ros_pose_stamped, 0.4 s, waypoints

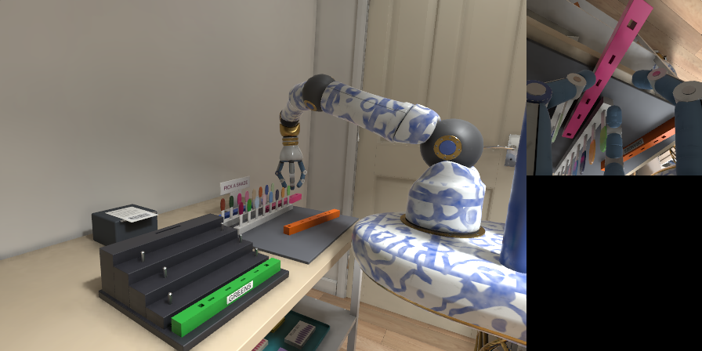R 569 -279 81, -9 0 -100, -100 -1 9, 44, tips 0 -30 147, 25 15 146, -26 15 146. Base. Camera 28 758 325, 53 -83 -18, -84 -55 3
pose: {position: {x: 0.5690, y: -0.2794, z: 0.0806}, orientation: {x: 0.709, y: -0.703, z: -0.034, w: 0.031}}
gripper: {position: 0.0435}
thumb: {thumb_x: 0.0000, thumb_y: -0.0302, thumb_z: 0.1467}
index: {index_x: 0.0255, index_y: 0.0148, index_z: 0.1464}
middle: {middle_x: -0.0257, middle_y: 0.0147, middle_z: 0.1464}
base: {forward: 0.0000, left: 0.0000, turn_left: 0.000}

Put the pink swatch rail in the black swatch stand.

pose: {position: {x: 0.5683, y: -0.2683, z: 0.0816}, orientation: {x: 0.709, y: -0.698, z: -0.070, w: 0.073}}
gripper: {position: 0.0437}
thumb: {thumb_x: 0.0000, thumb_y: -0.0300, thumb_z: 0.1462}
index: {index_x: 0.0259, index_y: 0.0149, index_z: 0.1465}
middle: {middle_x: -0.0260, middle_y: 0.0150, middle_z: 0.1465}
base: {forward: -0.0001, left: 0.0000, turn_left: 0.000}
